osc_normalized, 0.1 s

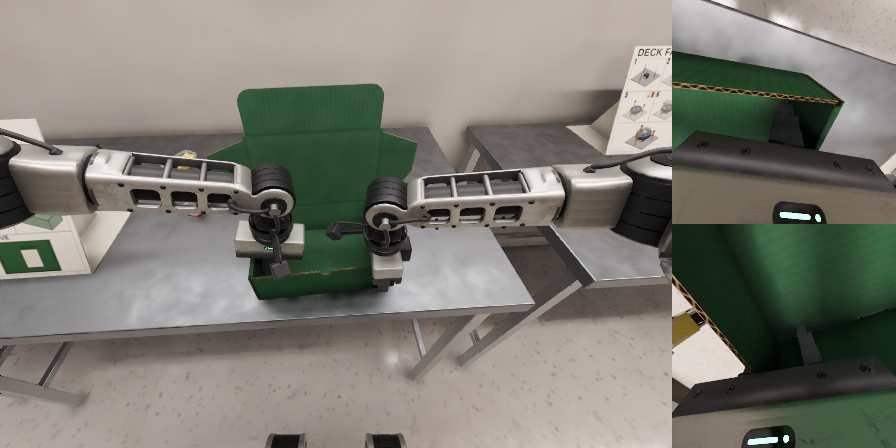R 390 -92 15, 2 -10 -99, 100 1 2, 34. L 396 130 31, -1 19 -98, -8 98 19, 0. Base. Head 0 48. Camera 117 1 478, 67 0 -74, 0 -100 0

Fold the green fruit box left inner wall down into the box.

[0.000, -0.004, 0.000, 0.000, 0.000, 0.000, 0.39, -0.002, 0.009, 0.005, 0.010, 0.001, 0.000, 1.00, 0.000, 0.000, 0.000, 0.000, 0.000]
